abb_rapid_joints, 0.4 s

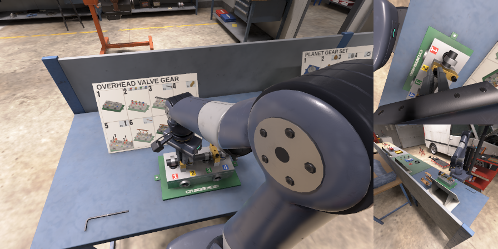R joints -15 10 110 0 60 -119, 361 82 143, 0 0 -100, 72 69 0, 11. Torso joints 499. Base. Head -11 46. Camera 20 138 666, 68 -14 -72, -20 -98 0
MoveAbsJ [-15.1,9.9,109.6,0.0,60.4,-118.6], vmax, fine, tool0;
g_MoveTo 10.8;
Set_torso [499.3];
Set_base [0.0,0.0,0.0];
Set_head [-11.4,45.9];

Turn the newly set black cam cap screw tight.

MoveAbsJ [-15.2,9.9,109.6,-0.2,60.4,-62.7], vmax, fine, tool0;
g_MoveTo 0.0;
Set_base [0.0,-0.1,0.0];
